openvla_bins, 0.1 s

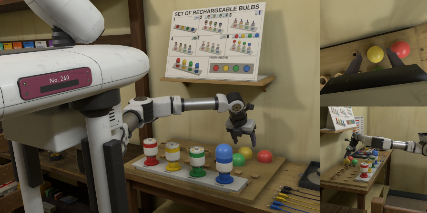R 360 152 1382, 33 75 57, 81 9 -58, 71. Base. Camera 1378, -6 -97 -23

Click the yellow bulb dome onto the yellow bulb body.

128 130 128 128 128 128 164 128 128 128
